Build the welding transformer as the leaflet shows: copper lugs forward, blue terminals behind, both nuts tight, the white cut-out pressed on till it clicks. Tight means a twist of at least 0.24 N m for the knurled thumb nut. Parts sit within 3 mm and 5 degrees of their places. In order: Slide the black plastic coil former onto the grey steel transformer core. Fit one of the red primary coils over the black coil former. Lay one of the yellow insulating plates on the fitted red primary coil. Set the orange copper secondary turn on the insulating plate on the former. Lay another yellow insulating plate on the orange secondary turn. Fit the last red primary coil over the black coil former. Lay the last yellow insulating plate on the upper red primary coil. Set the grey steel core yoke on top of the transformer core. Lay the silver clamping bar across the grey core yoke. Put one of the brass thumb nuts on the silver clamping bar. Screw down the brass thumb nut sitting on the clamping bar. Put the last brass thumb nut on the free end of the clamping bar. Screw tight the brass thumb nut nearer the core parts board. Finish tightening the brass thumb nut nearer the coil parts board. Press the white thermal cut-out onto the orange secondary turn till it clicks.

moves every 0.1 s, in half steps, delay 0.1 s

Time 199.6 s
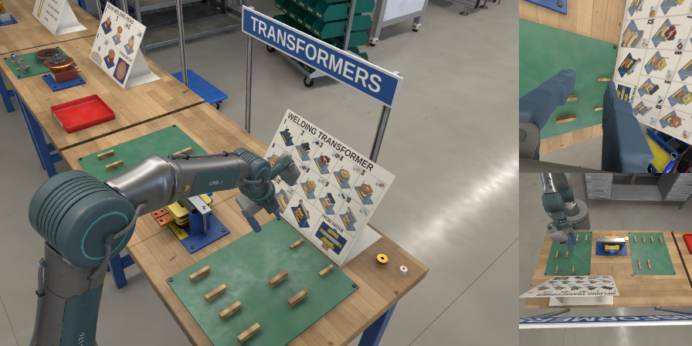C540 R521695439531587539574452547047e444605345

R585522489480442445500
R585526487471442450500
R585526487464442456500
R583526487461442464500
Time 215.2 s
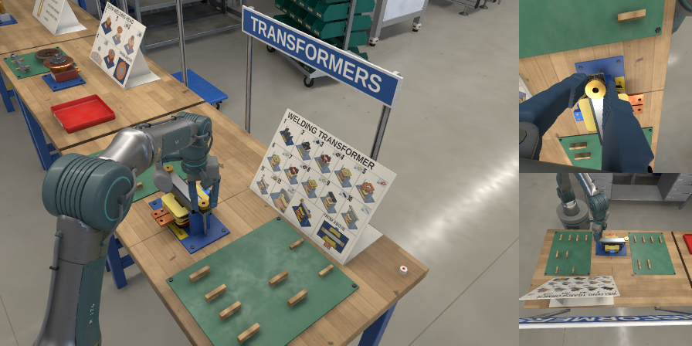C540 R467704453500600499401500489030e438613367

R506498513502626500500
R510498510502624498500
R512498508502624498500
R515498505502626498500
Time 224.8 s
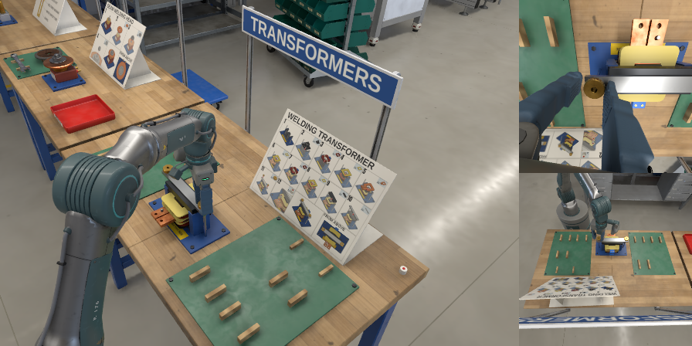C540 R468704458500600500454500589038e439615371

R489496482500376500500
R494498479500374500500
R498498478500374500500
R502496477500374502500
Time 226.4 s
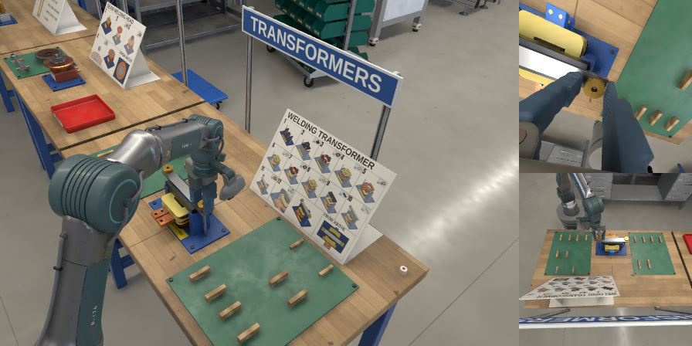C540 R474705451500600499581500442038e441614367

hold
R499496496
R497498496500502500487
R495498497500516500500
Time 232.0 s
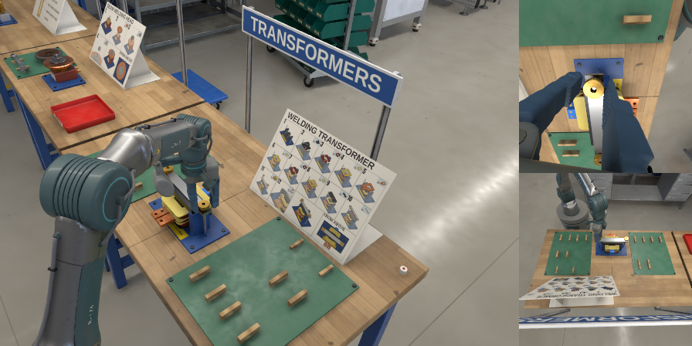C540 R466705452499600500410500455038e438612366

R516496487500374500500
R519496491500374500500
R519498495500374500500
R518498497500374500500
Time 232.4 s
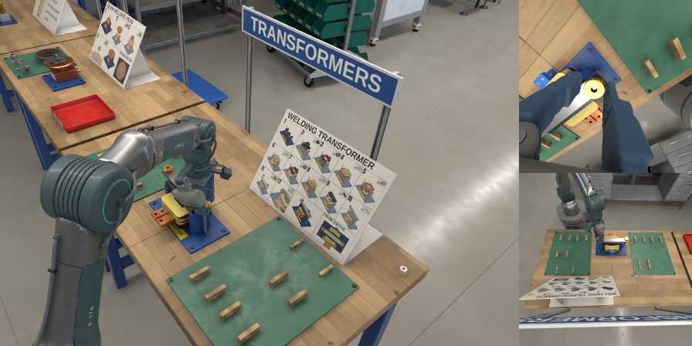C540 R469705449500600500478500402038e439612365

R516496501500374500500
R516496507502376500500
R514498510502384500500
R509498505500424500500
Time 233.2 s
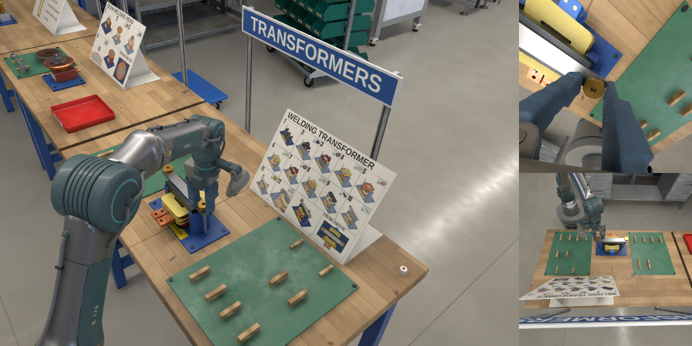C540 R474705451500600500585500447038e441613367

R497498496500516500500
R493498495500536500500
R488498492500572498500
R488496488500604498500
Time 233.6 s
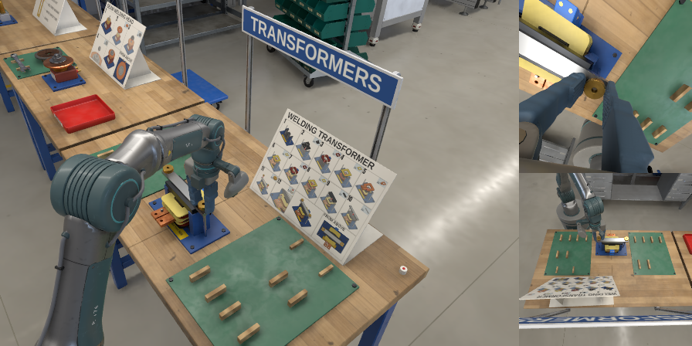C540 R473705451500600500578500437031e441613367

R484496491500622500500
R483496493500626500491
R483496497500626500500
R484496501500626500500
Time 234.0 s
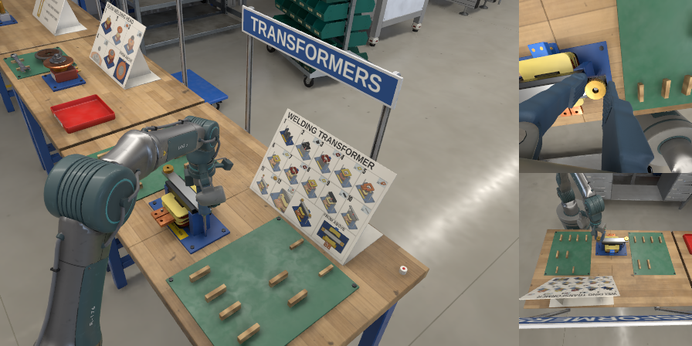C540 R471705450500600500509500400030e439612365

R485496505500626500500
R485496507502624500500
R488496510502624500500
R492496512502626500500
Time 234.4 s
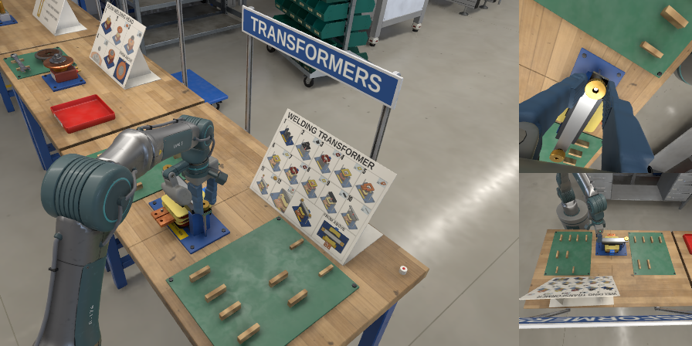C540 R468705451500600499429500430030e438612366

R494496513502626500500
R498496514502626500500
R502496514502626500500
R506496513502624498500
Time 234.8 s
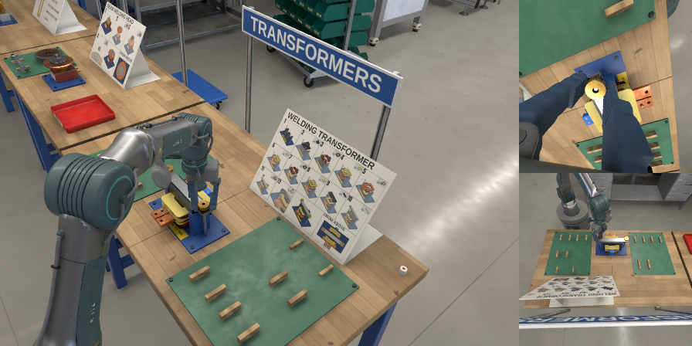C540 R466705454500600499401500511030e438614368

R510496510502624498500
R512496508502626498500
R515496505502626498500
R516496501500626498500
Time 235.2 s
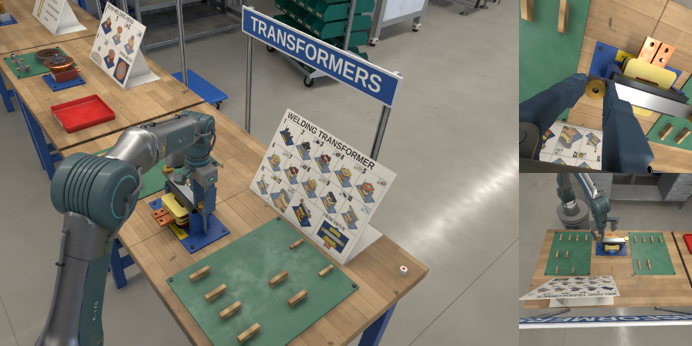C540 R468705457500600500446500584030e440615370

R516496497500624498500
R515496495500624498500
R515496491500626498500
R514496487500626498500
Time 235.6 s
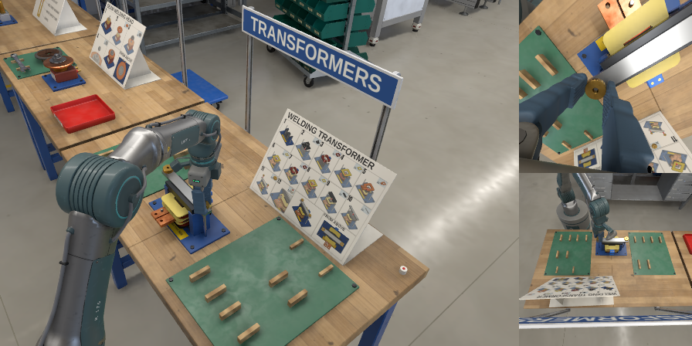C540 R471705458500600500530500595030e441616371

R511496484500626498500
R509496482500624498500
R505496481500624498500
R501496482500616498500
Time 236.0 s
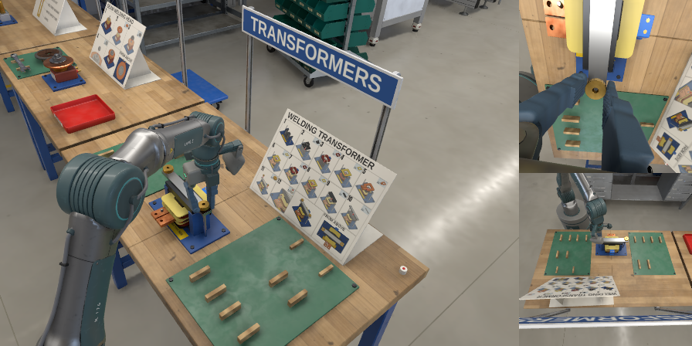C540 R474705455500600500593500537030e442615370

R500496486500576500500
R499496492500532500500
hold
hold
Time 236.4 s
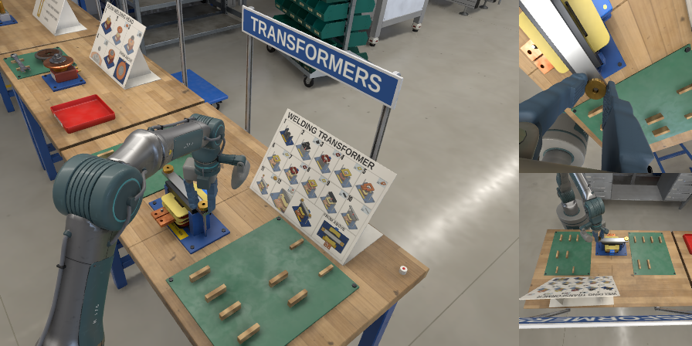C540 R474705453500600500598500482030e441614368

R502496498498484500510
R504496501498462500507
R503496508500428500500
R502496512502396500500
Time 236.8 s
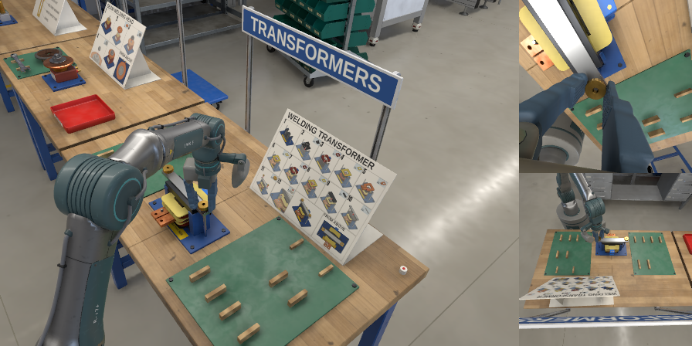C540 R474705454500600499600500493031e442615369

R495498515500380500500
R488498514500378500500
R486496513500378500500
R483496507500376500500
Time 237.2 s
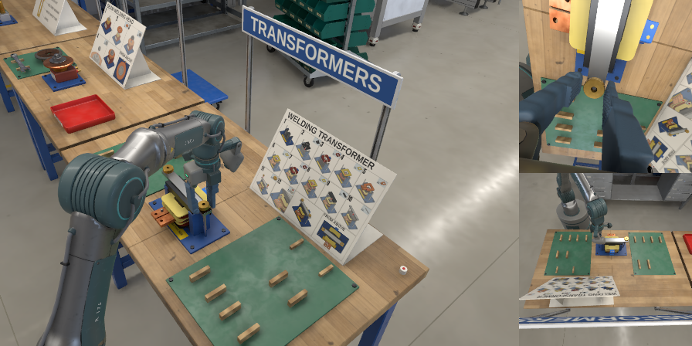C540 R474705457500600500576500565037e442616371

R482498503500376502500
R482498499500376502500
R481498497500378502500
R481496493500378500500
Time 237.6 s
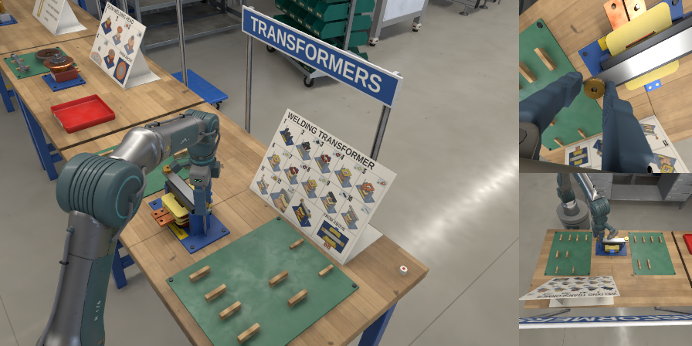C540 R470705458500600500499500600037e440616371

R482496489500378500500
R485496484500376500500
R489496482500376502500
R492498479500378502500
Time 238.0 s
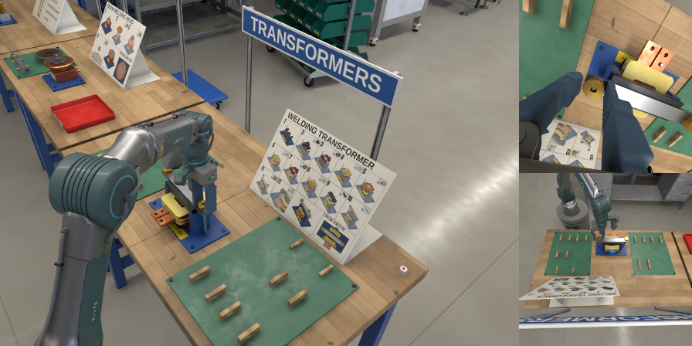C540 R467705457501600500423500564037e439615370

R496498478500378500500
R500498478500378500500
R504496479500378500500
R509496480498378500500
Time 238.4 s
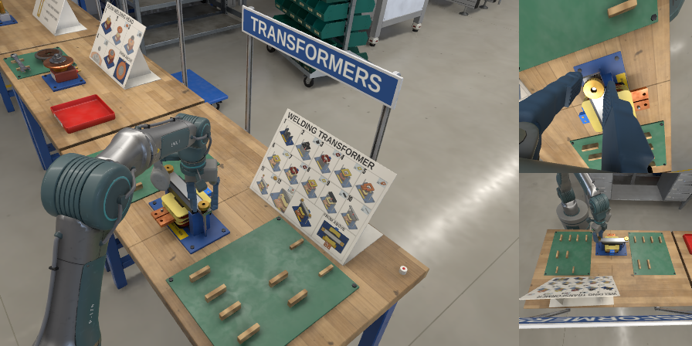C540 R466705453500600501402500483037e438613366

R511496484500376500500
R512498486500384500500
R508498490500426500500
R503496493500470500500
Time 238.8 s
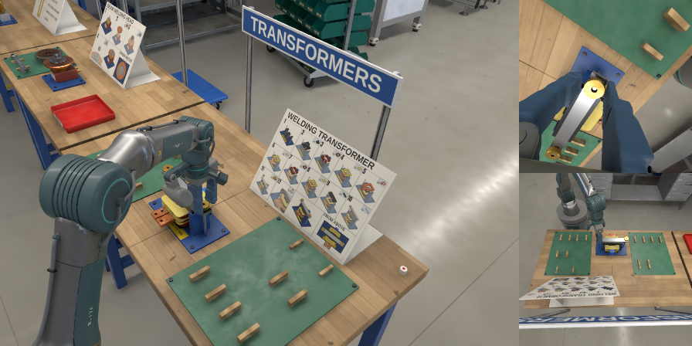C540 R468705450499600500448500414037e438612364

hold
hold
R500498502500514498462
R499498506500532498500
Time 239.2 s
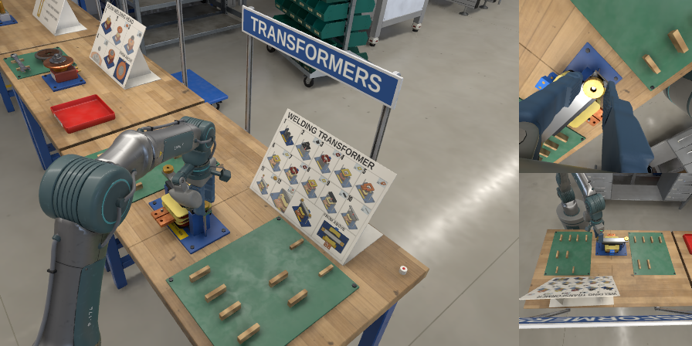C540 R468705449499600500460500408037e439612364

R495498509500568500500
R492498510500602500500
R492498512500622500500
R496498513502626500500
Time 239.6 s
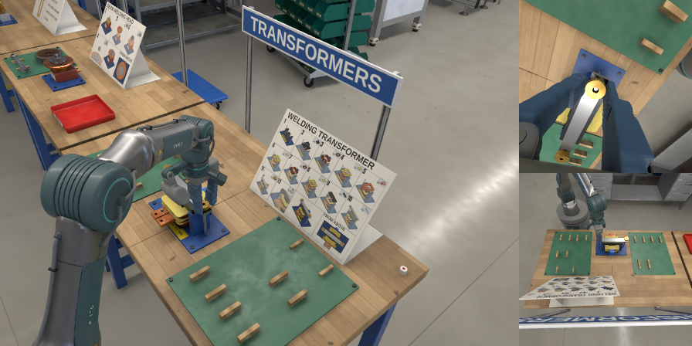C540 R467705451500600500425500434030e438612366

R498498514502628500500
R502498514502628500500
R506498511502628500500
R510498510502626498500
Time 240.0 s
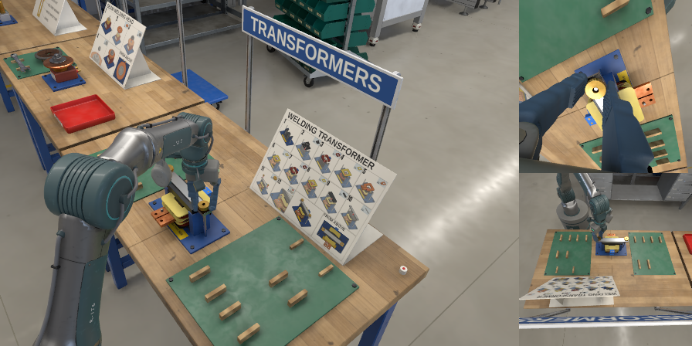C540 R467705454499600500401500517030e439614368

R512498508502626498500
R513498504500628498500
R516498501500628498500
R516498497500628498500
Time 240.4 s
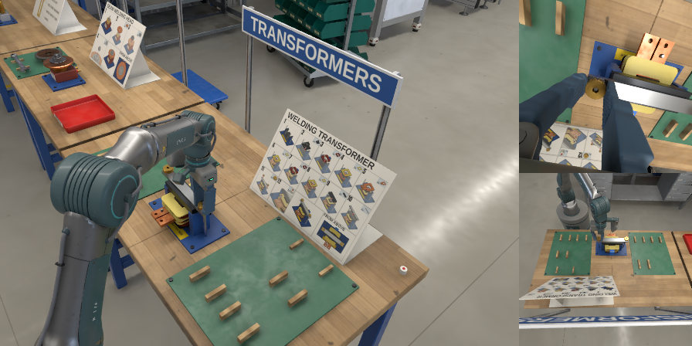C540 R468705457499600500451499587030e440615370

R515498493500628498500
R516498489500628498500
R516496485500628500500
R513496483500622500500
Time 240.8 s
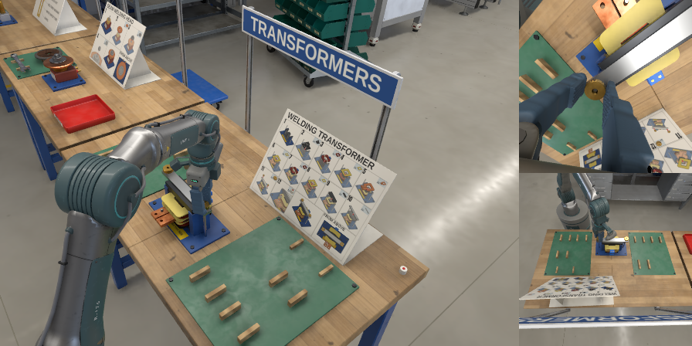C540 R471705458500600500536500593032e441616371

R506496487500580500500
hold
hold
R497496494498502500500
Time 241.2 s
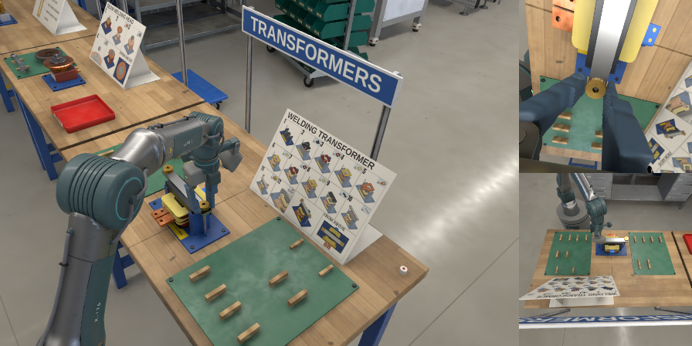C540 R474705456500600501581499559031e441615370

hold
hold
R497496494500500500513
hold
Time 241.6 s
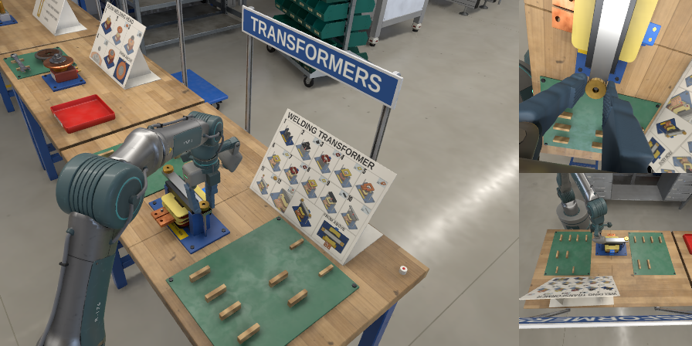C540 R474705456501600500581499559030e441615370

hold
hold
R497496496
R500494498
R502488502
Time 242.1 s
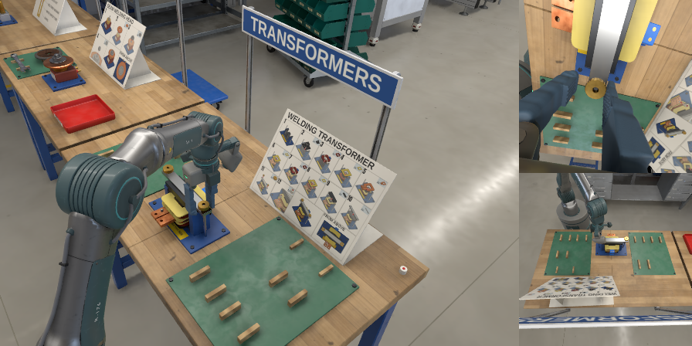C540 R474705456501600500581499559043e441615370

R503474504500494502500
R501464504500486502500
R493460507500466500500
R482460513500446500504
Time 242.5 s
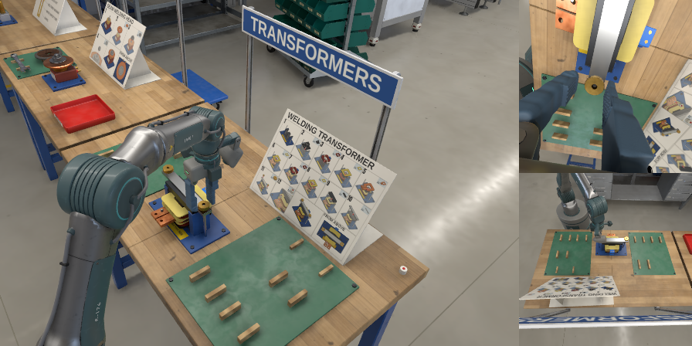C540 R474701457500600500578500562043e442616370

R475468519500432500500
R473478519500424500500
R473488519500422500500
R471490519500420500500
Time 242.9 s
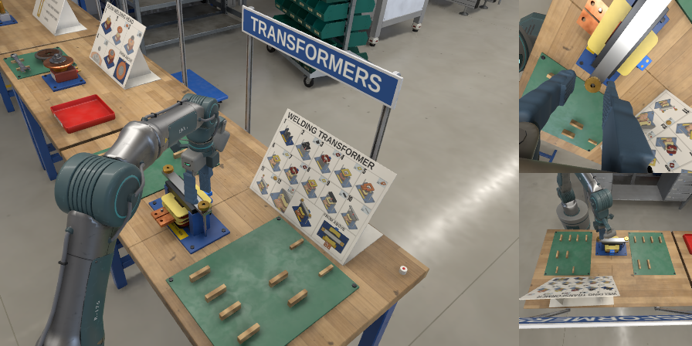C540 R470695461500600500544500590047e440616372

R473492519500420500500
R475492519500420500500
R475494519500422502500
R477494518500422502500
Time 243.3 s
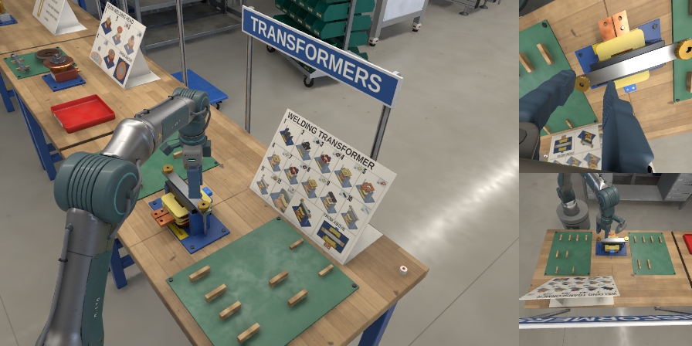C540 R464694465501600500489500599047e438618375

R477494518500420502500
R476496516500420500500
R476496516500422500500
R476496516500422500500
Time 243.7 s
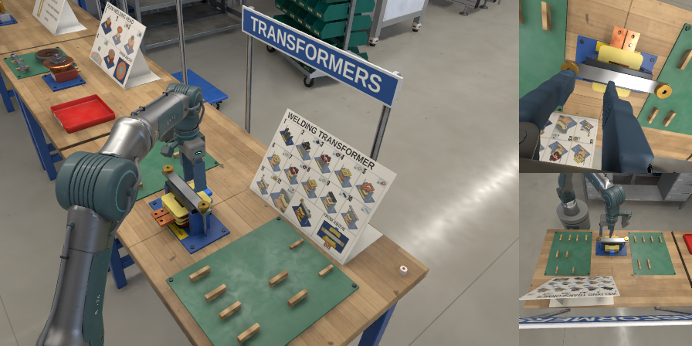C540 R460693470500600500437500578047e437620378

R476498516500420502500
R476498516500420502500
R476498516502420500500
R476498516500420500500
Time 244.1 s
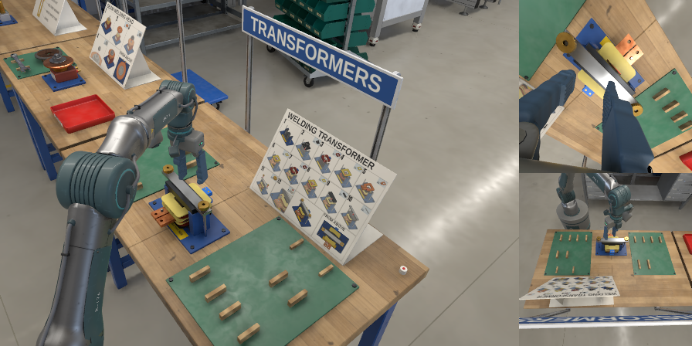C540 R455693473500600500405500532047e435622381

R474500517500420500500
R476500516500422500500
R476500516500422500500
R474500517500422500500
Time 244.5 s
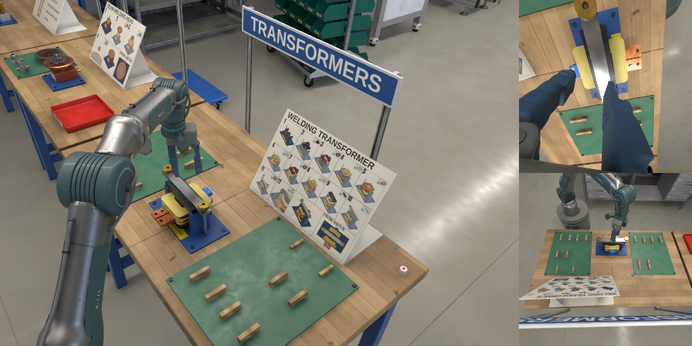C540 R450694477500600500403500477047e434624384

R473504519500420502500
R473504519500420502500
R473508521500420500500
R473510521500422500500
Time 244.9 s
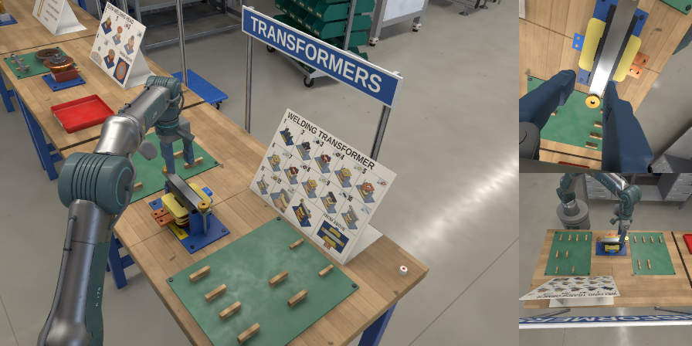C540 R445695482499600500430499428047e432627388

R473516519500426500500
R478524516502432500500
R483530509502450500500
R490532504500470500500
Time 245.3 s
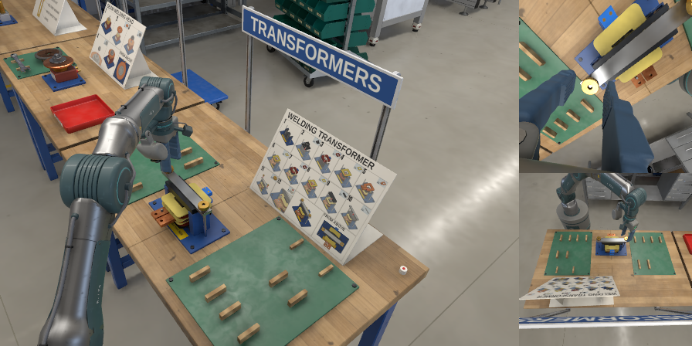C540 R440699486500600500476500403047e430631392

R496526499500488500500
R500516498
R499506496
hold
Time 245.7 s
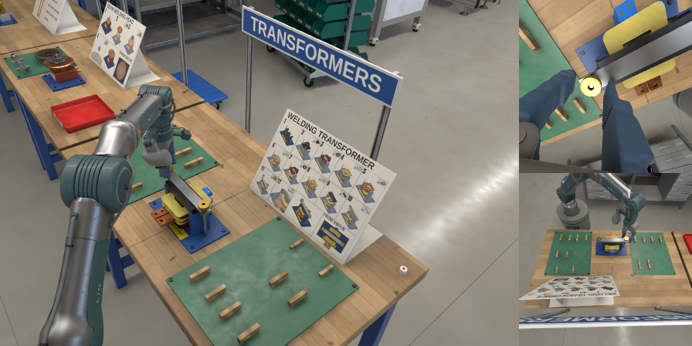C540 R438705487500600499490499401047e429632393

hold
hold
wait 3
R501496504500514500460
R498496513502536500460
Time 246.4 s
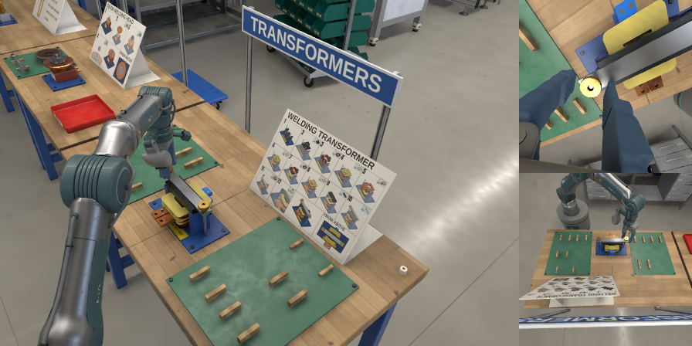C540 R438705487500600500489500401047e429633394

R495498515502572500460
R490498510500604500500
R488498510502622500500
R490498514502626500468
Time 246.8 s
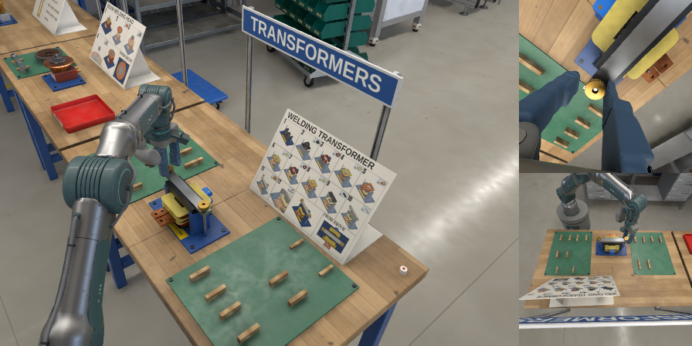C540 R438705489500600499446500416031e429635396

R493498516502626500500
R497498515502626500500
R501498516504626499500
R505498515504626497500
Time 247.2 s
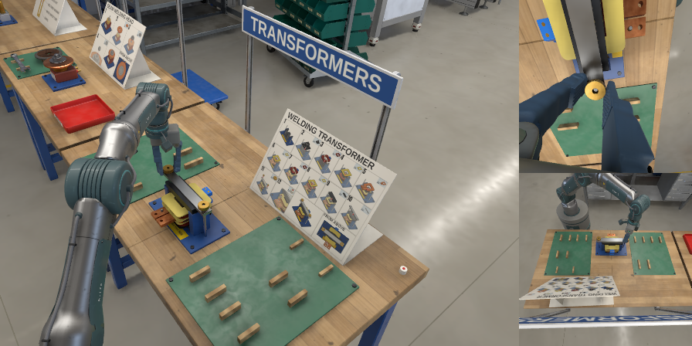C540 R435705493500600499400500499031e428639399

R508498513502626498500
R512498510502626498500
R516498507502628498500
R517498503502628498500
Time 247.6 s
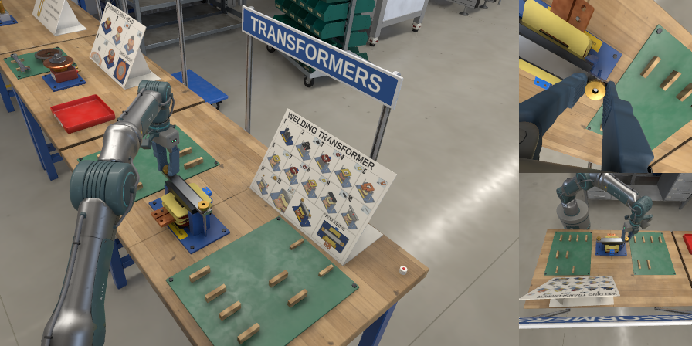C540 R436705495500600499428500570031e429642401

R518498499500626498500
R519498495500626498500
R519498491500628498500
R516496487500620498500
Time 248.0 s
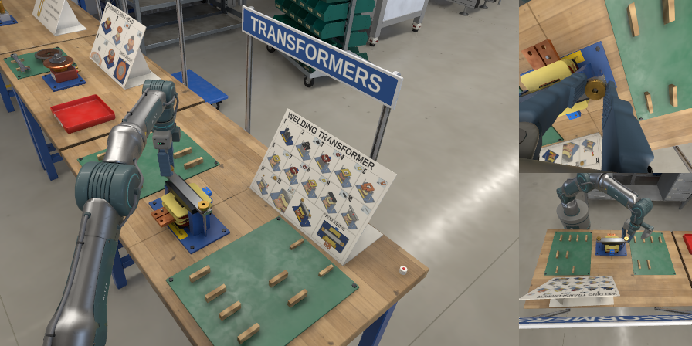C540 R439705497500600500508500600031e430644402

R508496488500580500500
hold
hold
hold
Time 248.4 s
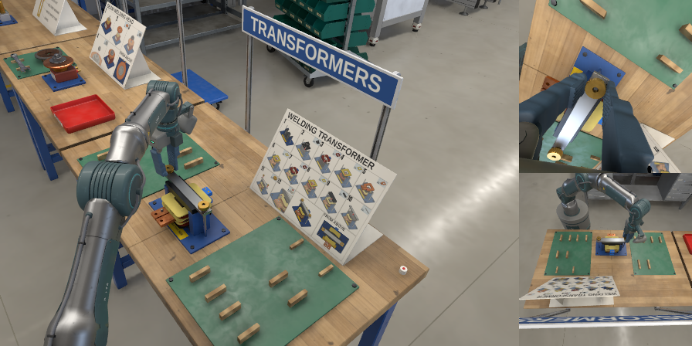C540 R442705496500600500561500579031e431642401

R497496494498500500513
hold
hold
R497496494500500500500
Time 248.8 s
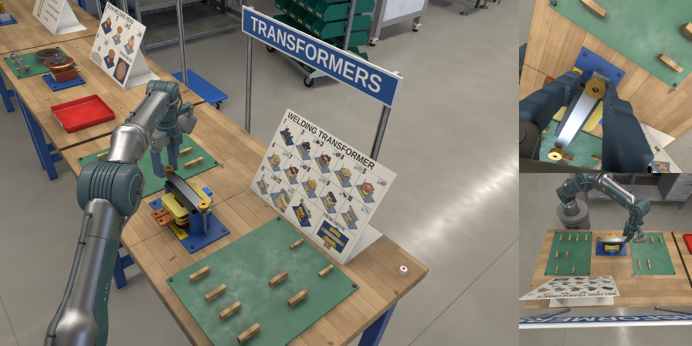C540 R442705496500600500561500579044e431643402

R499496496
R502492500
R504480499
R506466499
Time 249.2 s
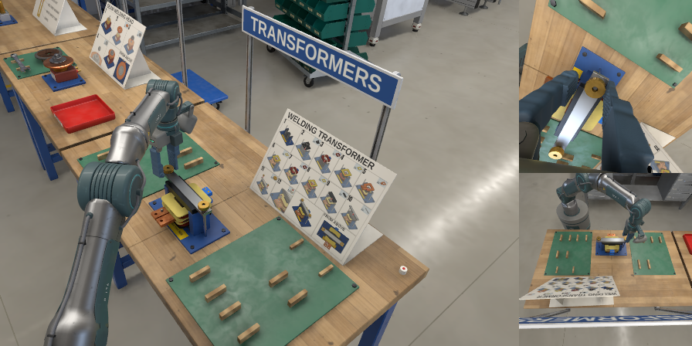C540 R442704496500600500561500579044e431643402

R518452489500500500488
R536444473
R559446457
R578456446
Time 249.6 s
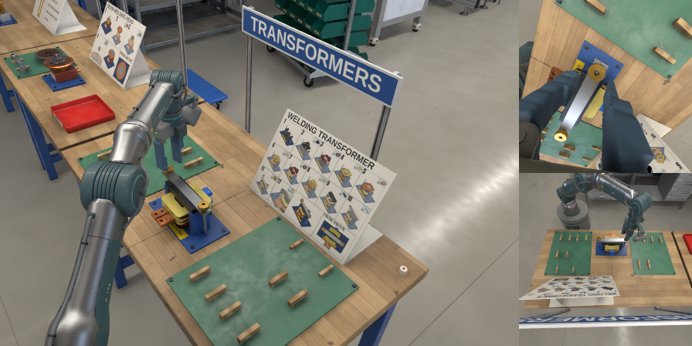C540 R447695494500600500561500579036e433643401

R591472439
R597480438
R599488438
R599490440
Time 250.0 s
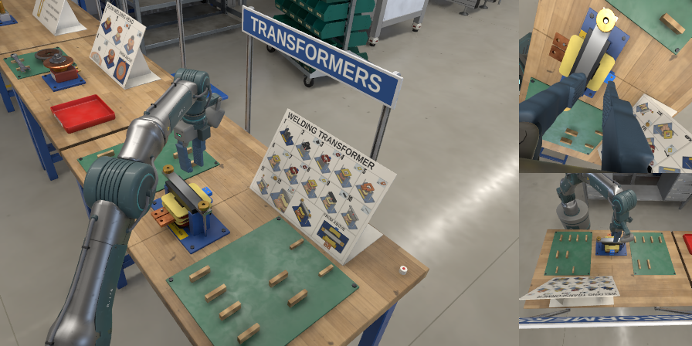C540 R466690482500600500561500579032e441633392

R599494442500502498500
R600496444502508498500
R602498446503516495500
R604500445507522495500
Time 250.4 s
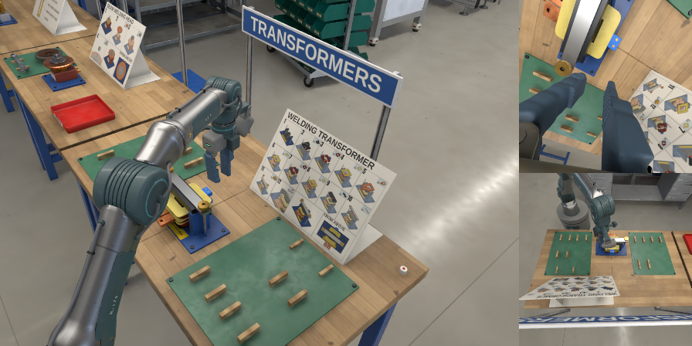C540 R487690471500600501564499577032e448628384

R604502447509526492500
R605504449509530492500
R604506453509532492500
R605508453511534492500
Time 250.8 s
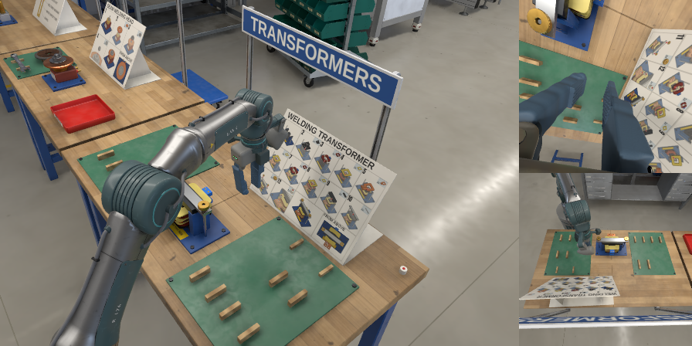C540 R508691461505600506578492563032e455624376

R604508453511534492500
R602508454513536494500
R600510458513536494500
R601510460513536494500
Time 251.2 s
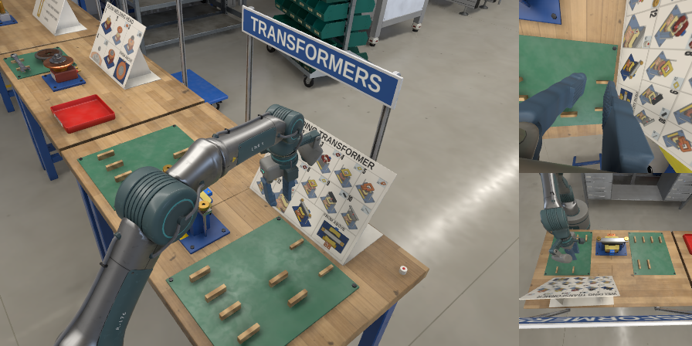C540 R529693452511599512590485540032e462623371

R599512462515536495500
R597514463515536495500
R595514463515534495500
R594514467518534497500
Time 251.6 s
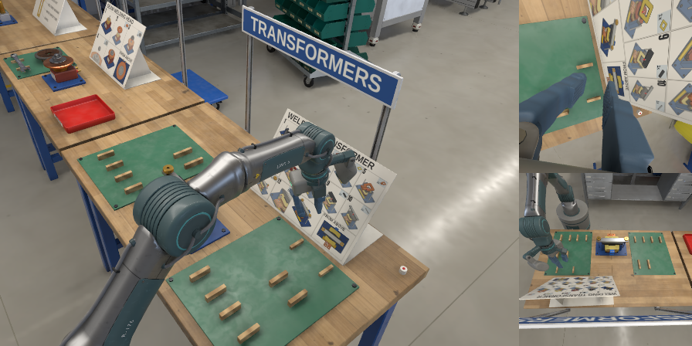C540 R550696445518597518597479515032e470625367

R596516467518536497500
R598520467518536497500
R598520469518534499500
R600522468518534499500
